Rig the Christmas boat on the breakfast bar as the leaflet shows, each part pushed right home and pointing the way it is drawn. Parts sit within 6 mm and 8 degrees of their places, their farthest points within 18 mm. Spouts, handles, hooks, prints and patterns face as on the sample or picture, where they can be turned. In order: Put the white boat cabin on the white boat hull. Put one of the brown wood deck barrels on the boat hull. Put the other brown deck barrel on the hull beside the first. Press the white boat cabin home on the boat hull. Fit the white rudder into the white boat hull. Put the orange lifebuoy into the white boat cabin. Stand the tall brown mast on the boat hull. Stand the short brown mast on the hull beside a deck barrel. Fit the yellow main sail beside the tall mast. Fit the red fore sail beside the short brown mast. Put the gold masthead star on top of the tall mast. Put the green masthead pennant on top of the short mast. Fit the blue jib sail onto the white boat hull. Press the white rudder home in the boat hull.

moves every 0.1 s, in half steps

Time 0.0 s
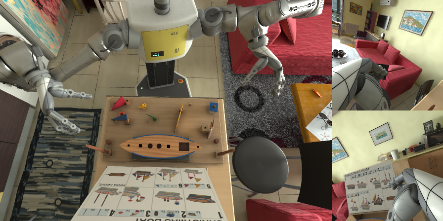C571 R434630297582554483483496402104t509490633i525612635m507613635r489613631e361680351 L589642325475561425406502534104t509510633i525388635m506387635r489387631e649628416

R500498502 L500498502
R500494502 L500496502
R500486504e500488498 L500486502e500488498
R500472504e500474500 L502472504e500474500
R500460504e500462500 L500460504e500462498
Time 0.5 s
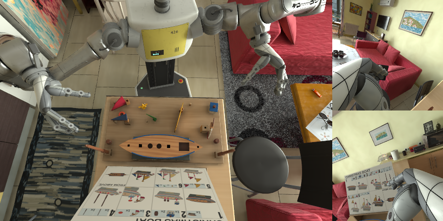C571 R434626297582554483483496402104t509490633i525612635m507613635r489613631e361677351 L589638325475561425406502534104t509510633i525388635m506387635r489387631e648626416

R502450504e500452498 L500452504e500460496
R502450502e500452496 L500452502e500462494
R500456502e502458498 L502456502e500462496
R500460502e502462500 L500458502e500460498
R500458504e500460500 L500458504e500460498
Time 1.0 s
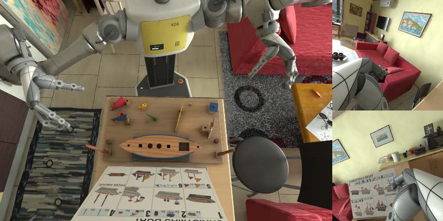C571 R434615297582554483483496402104t509490633i525612635m507613635r489613631e361665350 L589627325475561425406502534104t509510633i525388635m506387635r489387631e648615416

R500460504e502462500 L500460504e500462498
R500458502e502462498 L500460502e500462496
R502460502e502462498 L500462502e500464496
R502460502e500462500 L500460502e500464496
R500462504e500464500 L500462504e500464498
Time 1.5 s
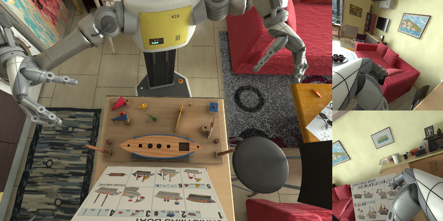C571 R434603297582554483483496402104t509490633i525612635m507613635r489613631e361654350 L589615325475561425406502534104t509510633i525388635m506387635r489387631e648604415

R500462504e502464500 L500462504e500464498
R500460504e502464500 L502460504e500464498
R500458502e502462500 L502458502e500462496
R500458502e502460500 L500458502e500460496
R502464502e502464500 L500464502e500460498
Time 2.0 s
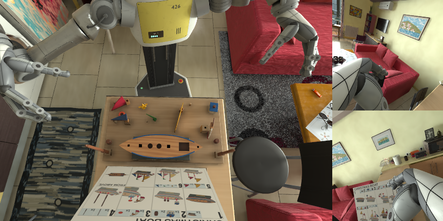C571 R434593297582554483483496402104t509490633i525612635m507613635r489613631e361644350 L589605325475561425406502534104t509510633i525388635m506387635r489387631e648594416

R500474504e502476502 L500474502e502464500
R500486504
L500496504
hold
hold
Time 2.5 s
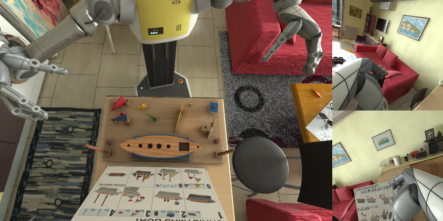C571 R434591297582554483483496402104t509490633i525612635m507613635r489613631e361641351 L589603325475561425406502534104t509510633i525388635m506387635r489387631e649589416

hold
hold
B495501497
B484505490
B470509481
B458512474
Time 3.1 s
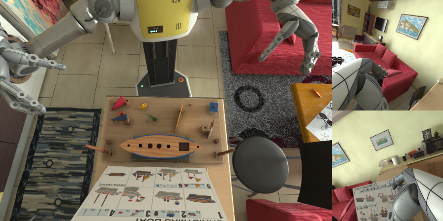C571 R431591303582554481480497402104t509490633i525612635m507613635r489613631e359641361 L586603327472562426407502536104t509510633i525388635m506387635r489387631e649589418

B448515469
B442517465
B441518463
B443517464
B448516467
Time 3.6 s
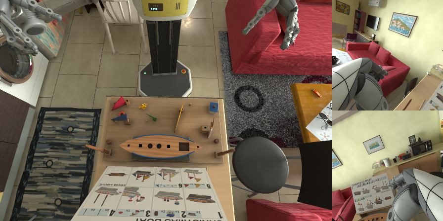C571 R420590342579554472469496405104t509490633i525612635m507613635r489613631e355641409 L577602347464561429412502547104t509510633i525388635m506387635r489387631e649589429

B455513472
B466510479
B480506487
hold
hold
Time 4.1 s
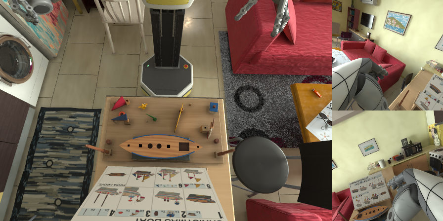C571 R415590368576554465461496408104t509490633i525612635m507613635r489613631e356641435 L573602361459561432416502553104t509510633i525388635m506387635r489387631e650589434

hold
hold
hold
hold
hold
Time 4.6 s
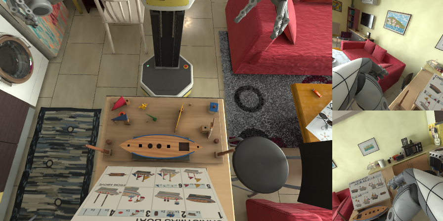C571 R415590366577554466461496408104t509490633i525612635m507613635r489613631e355641434 L572602359459561433416502553104t509510633i525388635m506387635r489387631e650589435

hold
hold
hold
hold
L499500506500500502500
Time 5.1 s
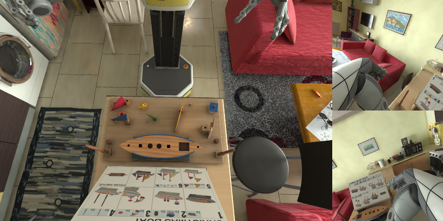C571 R415591365577554466461496408104t509490633i525612635m507613635r489613631e355641434 L572603358459561433416502553104t509510633i525388635m506387635r489387631e650589435

L496510507505502505500
L486526510511506510500
L475540516519508518500
L465554525525510527500
L453562536534510537500
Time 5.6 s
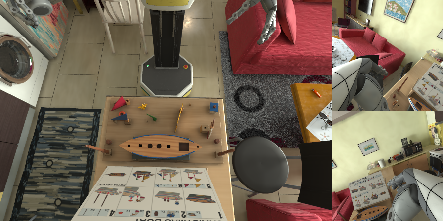C571 R415590366577554466461496408104t509490633i525612635m507613635r489613631e355641434 L568609361450563441418488556104t509510633i525388635m506387635r489387631e651591435

L444564547540510546500e505514505
L433558555547508556500e506516507
L425542562554502569500e508522506
L417516564561492582500e507524502
L411486559569482590500e507524496
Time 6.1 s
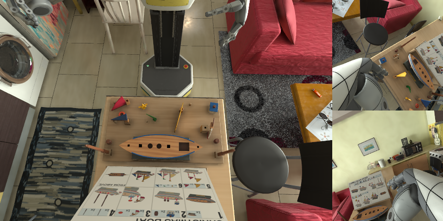C571 R415590366577554466461496408104t509490633i525612635m507613635r489613631e355641434 L549623376418547467443429542104t509510633i525388635m506387635r489387631e652596436

L415456550578472598500
L424430533589464604500
L441412510602456605500
L463404484614452604500
L485404456622450602500
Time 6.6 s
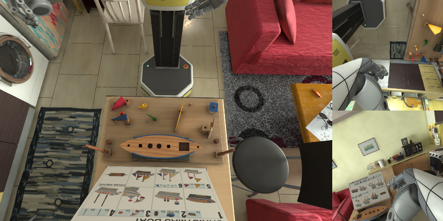C571 R415590366577554466461496408104t509490633i525612635m507613635r489613631e355641434 L528603382416493447535418454104t509510633i525388635m506387635r489387631e653603433

L508414432630448600500
L528432411635448599500
L545458396639452598500
L557486389640454593500
L567518389637456590500
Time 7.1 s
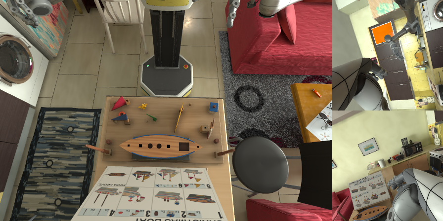C571 R415590366577554466461496408104t509490633i525612635m507613635r489613631e355641434 L535590360445520419581537454104t509510633i525388635m506387635r489387631e654612431

L569546397633456587500
L569570405627456582500e502552491
L565586420619458574500e498548492
L557598439609460566500e500546498
L549604457599462558500
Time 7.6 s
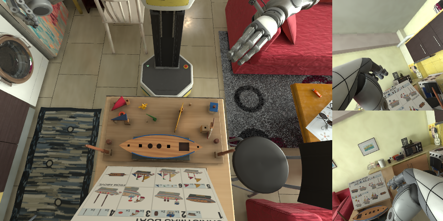C571 R415590366577554466461496408104t509490633i525612635m507613635r489613631e355641434 L554610334436562455521571567104t509510633i525388635m506387635r489387631e654623431

L542602471590464550500
L535594485578468541500e498526499
L526582496565472531500e497528497
L519566502551476524500
L514548505539482517500
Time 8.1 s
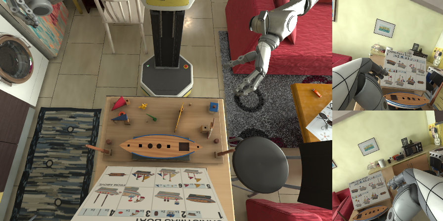C571 R415590366577554466461496408104t509490633i525612635m507613635r489613631e355641434 L561634331422559478481512597104t509510633i525388635m506387635r489387631e654629432

L508532506525490510500
L503514503511494503500
hold
L500498502
hold
hold
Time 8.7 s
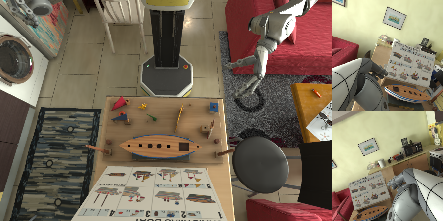C571 R415590366577554466461496408104t509490633i525612635m507613635r489613631e355641434 L562638331421558480476500597104t509510633i525388635m506387635r489387631e654630432

hold
L501498504
L501496506
hold
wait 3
R507496504501498496500
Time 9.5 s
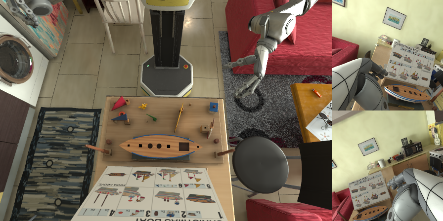C571 R415590366577554466461496408104t509490633i525612635m507613635r489613631e355641434 L562638332421558480476500597104t509510633i525388635m506387635r489387631e654629432

R518490506503496487500e501502496
R531484507504494476500e501498498
R542478510508490467500e501496498
R551470514512486458500e502500493
R556462517516484449500e504498491
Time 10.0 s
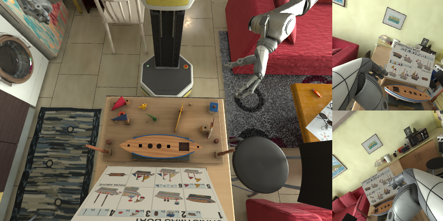C571 R424585368590536475469511405104t509490633i525612635m507613635r489613631e356640434 L562638332421558480476500597104t509510633i525388635m506387635r489387631e654629432

R559454521524482439500e504500491
R559444523534480430500e503500489
R553436524545476421500e505502486
R545430522555474414500e507502486
R530424515566470410500e507504486
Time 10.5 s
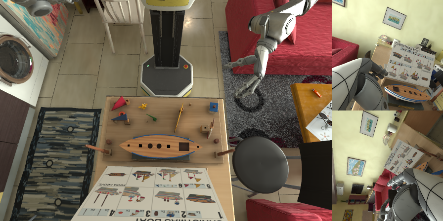C571 R438570373599485494502547412104t509490633i525612635m507613635r489613631e356639431 L562638332421558480476500597104t509510633i525388635m506387635r489387631e654629432

R517422504580468404500e507502486
R501426487592464403500e506504484
R488432468601462401500e506504484
R476446446612458401500e508504484
R471466425620456401500e508506484
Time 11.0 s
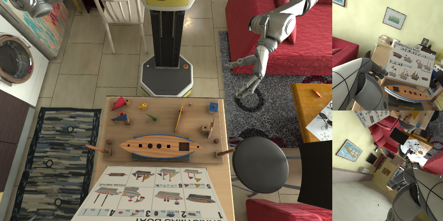C571 R438548368557421476575562476104t509490633i525612635m507613635r489613631e357639428 L562638332421558480476500597104t509510633i525388635m506387635r489387631e654629432

R467492407624456400500e509506485
R468518393628456401500
R473546383630456400500
R481574381628460401500
R488600385628464401500
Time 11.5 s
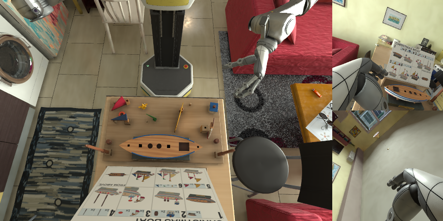C571 R428556334519471406581451532104t509490633i525612635m506613635r489613631e359639425 L562638332421558480476500597104t509510633i525388635m506387635r489387631e654629432

R497620396625472404500
R507636410622480408500e505502488 L501498504
R513646427617488414500e504502491
R516650447610496421500e504500491
R518650465604504429500e504500491
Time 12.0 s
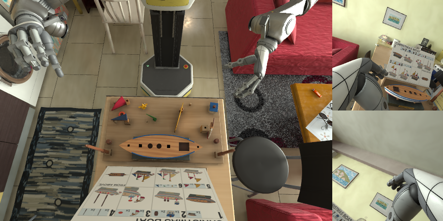C571 R431591313543542420519409463104t509490633i525612635m506613635r489613631e360640423 L562638332421558480476500597104t509510633i525388635m506387635r489387631e654629433

R518646479596510437500e506502490
R517636492588514446500e504496491
R515622502578516456500e504496491
R513604511566518467500e504498491
R512588516555516474500e502496493
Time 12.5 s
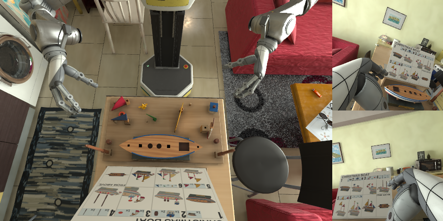C571 R437631311567563461473472408104t509490633i525612635m506613635r489613631e361640421 L562638332421558480476500597104t509510633i525388635m506387635r489387631e654629433

R508570517543514481500e504500493
R506550515532510488500e502496493
R503532512521506493500
R501512506
hold
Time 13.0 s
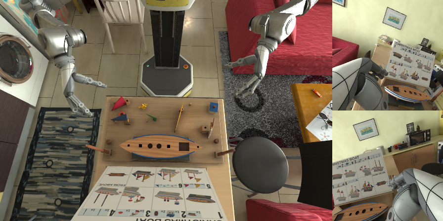C571 R438643314572564472464500407104t509490633i525612635m506613635r489613631e361640421 L562638332421558480476500597104t509510633i525388635m506387635r489387631e654629433

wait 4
R499496504
hold
hold
R499498504
Li499500500m500502500
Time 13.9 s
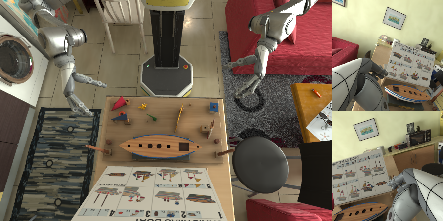C571 R438643314571564472464500407104t509490633i525612635m506613635r489613631e361639421 L562638332421558480476500597104t509510633i525388635m506387635r489387631e654629433

Li497500500m499521498r499511501
Li494500500m499547484r499545493
Li493500500m500557458r500562468
Lm501539455r501551444
Lm501515470r502522452
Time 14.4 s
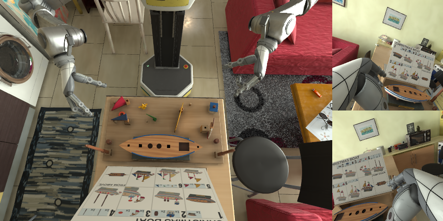C571 R438643314571564472464500407104t509490633i525612635m506613635r489613631e361639421 L562638332421557480476500597075t509510633i517388635m506450596r488453597e654629433

Lm501503488
Lm500501493r500499492
Lt500498501i499501500m500500495
L501500506500498500500t501494501i500504501
L504502509501492498500t502491500i500506500
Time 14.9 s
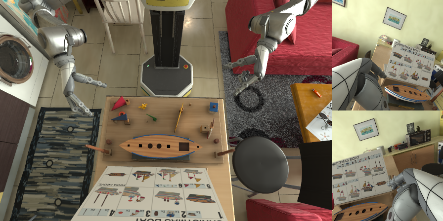C571 R438643314571564472464500407104t509490633i525612635m506613635r489613631e361639421 L562638332421557480475500597069t509508634i516394636m506453580r489456571e654629433

L508514515501482496500t502491500i500507499
L510530522501474496500t501494499i500507499
L509546527503468495500t501495499i500507499
R500498502 L508558525502466493500i500505500
L506566523502466493500t501495500i500505500
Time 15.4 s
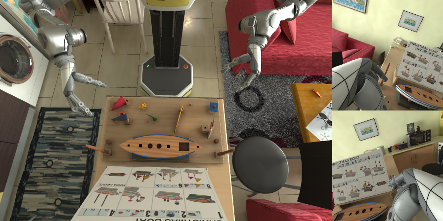C571 R438643314571564472464500407104t509490633i525612635m506613635r489613631e361639421 L565648336431562463453500588050t511496634i516405635m506453580r489456571e653640435

L503568522502466493500t500498500
L501568520505464495500t500489500i500512500m500500498r500500499
L500568518505464495500t501498500i499500500m501500500r501500500
L500570516505464495500i500497500m500500501r500500501
L501570514507464494500t500502500m500500501e456568474
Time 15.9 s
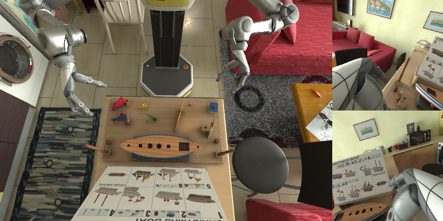C571 R438643314571564472464500407104t509490633i525612635m506613635r489613631e361639421 L567664340447565447429500571041t512489634i516411635m507453580r489456571e645662431

L501572512507466494500t500501500e452562473
L500572508507466494500e446564474
L498572507507464496500e440566474
L497570503507464496500e438560472
L495572497507464496500e438556472
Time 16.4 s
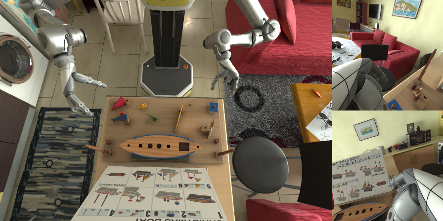C571 R438643314571564472464500407104t509490633i525612635m506613635r489613631e361639421 L568685341470571436409500542044t512491634i516408635m507453580r489456572e631678425

L496570493507466496500
L495560489507470496500
L495550489507472496500e431554488
L496538491506478499500e436552499
L499524494502488500500e455534503
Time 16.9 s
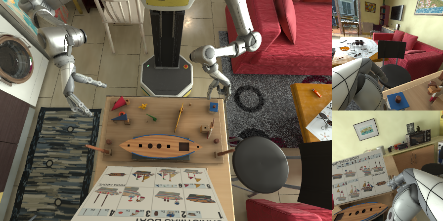C571 R438643314571564472464500407104t509490633i525612635m506613635r489613631e361639421 L568701338489575435401500516044t512491634i516408635m507453580r489456572e615692422

L501510498500494500500e478516501
hold
hold
hold
L499506496t500499500i500502500e490508500
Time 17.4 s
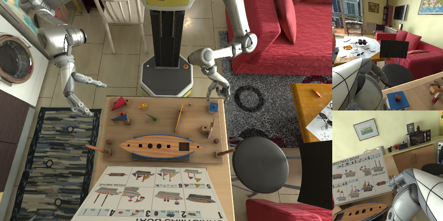C571 R438643314572564472464500407104t509490633i525612635m506613635r489613631e361639421 L568702338491576435401500514044t512491634i516408635m507453580r489456572e612694423

L498514490t501496500i500505500e481514505
L497524486500498500500i500505500e471522509
L496528483t501496500i500505500e466526512
L496530484t501497500i500505500e466526514
L499526486t501497500i500505500e478518510
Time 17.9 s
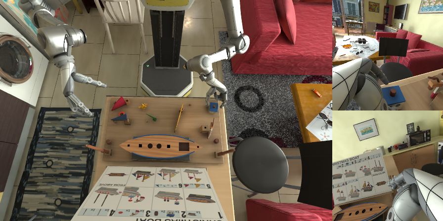C571 R438643314572564472464500407104t509490633i525612635m506613635r489613631e361639421 L567709333492576435401500513035t513486634i516416635m507453580r489456572e605699425

L500520492i500505500
L501512496t500498500i500505500
Lt501498500i500505500
Lt501497500i500505500
Lt501497500i500505500
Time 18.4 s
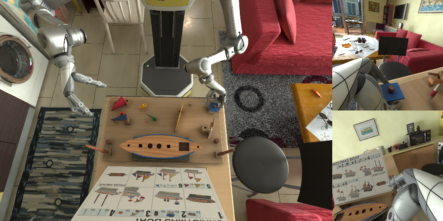C571 R438643314572564472464500407104t509490633i525612635m506613635r489613631e361639421 L566712332492576435401500513027t513482634i517423635m507453580r489456572e604701426

Lt501496501i500505500
Lt501496501i500505500
Lt501496500i500505500
Lt500499500i500501500
Lt501484496i502515495m500500498r500500498
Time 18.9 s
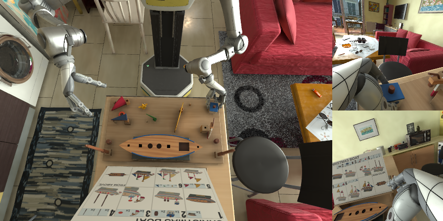C571 R438643314572564472464500407104t509490633i525612635m506613635r489613631e361639421 L566712332492576435401500513022t514479634i517428636m507453580r489456572e604701426

Lt503468491i505530488m500500496r500500497
Lt505458484i507539481r500500497
Lt504459485m500500497r500500497
L500492502t504459485m500500497r500500497
L500482502500504500500t505459485m500500497r500500497
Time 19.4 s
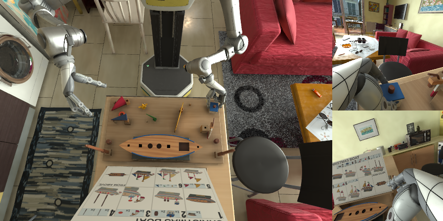C571 R438643314572564472464500407104t509490633i525612635m506613635r489613631e361639421 L566711332492576435401500513019t514477634i517429635m507453575r489456567e604701426

L500466500500512500500t505459485m500500497r500499497
L497452497500520500500t505459484m500500497r500499497
L487440489500528500500t505459484m500500497r500499497e532470480
L479436482498534500500t504459484m500500497r500499497e535464473
L471440472498538500500t504459485m500499497e529464468
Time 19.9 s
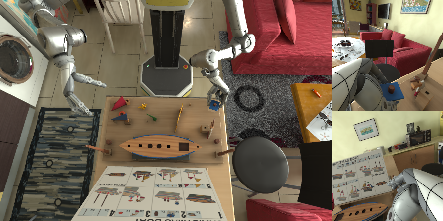C571 R438643314572564472464500407104t509490633i525612635m506613635r489613631e361639421 L562697329477575438407501536019t514476634i516429635m507453569r489454561e610695422

L465448465500538500500t504459485r500499498e521466466
L461454458500538500500t504459485m500499499e515464461
L458460453500538502500t504459484e513464460
L457466449500538502500t504459484e511464460
L458470445498538500500t504459485e506462459
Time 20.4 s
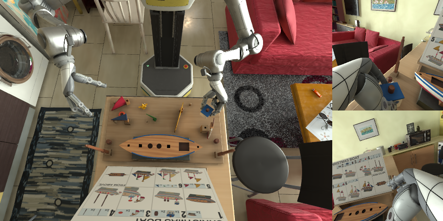C571 R438643314572564472464500407104t509490633i525612635m506613635r489613631e361639421 L550687316458576451425500566020t514476634i516429635m507452568r489454560e614685412

L459474442498538500500t504459485
L459476440499538502500t504459485
L460478438499538502500t504459484
L460482436500538500500t504459484
L459486434500538500500t504459485e490452451
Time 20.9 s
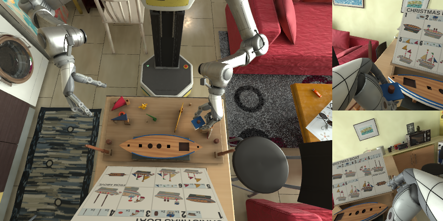C571 R438643314571564472464500407104t509490633i525612635m506613635r489613631e361639421 L539682302444576466449501586020t514476634i516429635m507452568r489454560e613675401

L461488433499538502500t504459485
L465490432499538502500t504459484
L465492432498538500500t503459484
L465496432498536500500t503459484
L468502438500534500500t503459485
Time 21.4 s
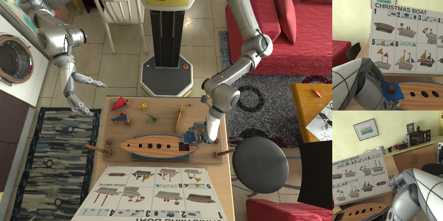C571 R438643314571564472464500407104t509490633i525612635m506613635r489613631e361639421 L527681283435576490485500599020t514476634i516429635m507452568r489454560e608662387

L475510450500528502500t503459485
L485516465499522502500t503459484
L495516481498512500500t503459484
L499512494t503459484
L502506501500500500500t503459484
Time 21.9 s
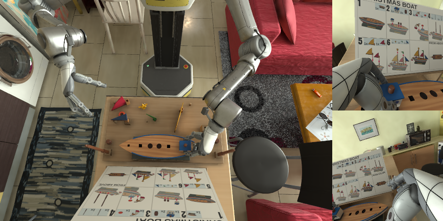C571 R438643314572564472464500407104t509490633i525612635m506613635r489613631e361639422 L524685276434575499499500600020t514476634i516429635m507452568r489454560e601656381

Lt503459484
Lt503459484
Lt503459484
Lt503459484
L501500504t503459484
L501502504500502500500t503459484
L501504504t502459484
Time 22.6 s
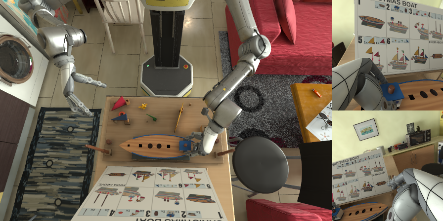C571 R438643314572564472464500407104t509490633i525612635m506613635r489613631e361639422 L524685276434575500500500600020t514476634i516429635m507452568r489454560e601656381

L500506502t502459484
L500510502t502459484
L503512503t502459484
L503514503t502459484
L502520501t502459484
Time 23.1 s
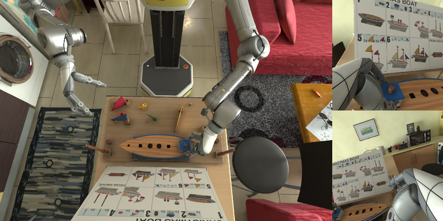C571 R438643314572564472464500407104t509490633i525612635m506613635r489613631e361639422 L524687276434575499500501600020t514477634i516429635m507452568r489454560e600657381

L502524501502500500500t502459484
L502526501t503459484
Lt502458484i506536483
Lt505458484i506536483
Lt505457484
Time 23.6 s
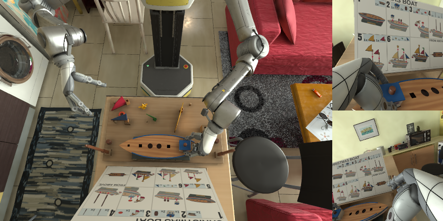C571 R438643315572564472464500407104t509490633i525612635m506613635r489613631e361639421 L524688276434575499500501600020t514478634i518431634m507452568r489454560e599657381

Lt505457484
Lt505457484
L500524502t505457484
L500526502t505457484
L502530500t505457484
L502534500t505457484
L502536500t505456484
L502536500t505456484
